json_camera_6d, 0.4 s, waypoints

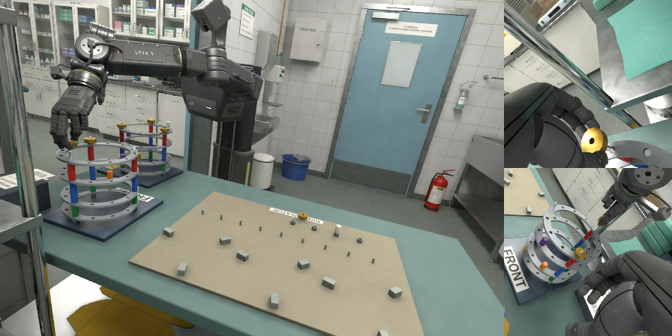R -453 -203 840, -13 94 33, 19 35 -92, 30, tips 13 18 105, 20 61 105, 5 61 105, -8 34 55, -18 33 50. L -384 -55 595, -13 94 32, -7 -34 94, 20, tips 13 -23 104, 20 -55 105, 5 -55 104, -8 -36 47, -18 -35 43. Base. Camera 400, 13 -94 -33
{"right": {"position": [-0.453, -0.203, 0.840], "rotation": [0.974, 0.058, 0.219, 0.186, 0.348, -0.919], "gripper": 0.030, "thumb": [0.013, 0.018, 0.105], "index": [0.020, 0.061, 0.105], "middle": [0.005, 0.061, 0.105], "ring": [-0.008, 0.034, 0.055], "little": [-0.018, 0.033, 0.050]}, "left": {"position": [-0.384, -0.055, 0.595], "rotation": [-0.989, -0.099, -0.111, -0.072, -0.335, 0.939], "gripper": 0.020, "thumb": [0.013, -0.023, 0.104], "index": [0.020, -0.055, 0.105], "middle": [0.005, -0.055, 0.104], "ring": [-0.008, -0.036, 0.047], "little": [-0.018, -0.035, 0.043]}, "base": [0.000, 0.000, 0.000]}

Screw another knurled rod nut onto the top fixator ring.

{"right": {"position": [-0.453, -0.203, 0.840], "rotation": [0.974, 0.058, 0.219, 0.186, 0.348, -0.919], "gripper": 0.030, "thumb": [0.013, 0.018, 0.105], "index": [0.020, 0.060, 0.105], "middle": [0.005, 0.061, 0.105], "ring": [-0.008, 0.034, 0.054], "little": [-0.017, 0.033, 0.050]}, "left": {"position": [-0.384, -0.050, 0.596], "rotation": [-0.988, -0.103, -0.113, -0.072, -0.339, 0.938], "gripper": 0.005, "thumb": [0.014, -0.034, 0.101], "index": [0.019, -0.050, 0.103], "middle": [0.005, -0.050, 0.102], "ring": [-0.009, -0.036, 0.046], "little": [-0.018, -0.034, 0.043]}, "base": [0.000, 0.000, 0.000]}
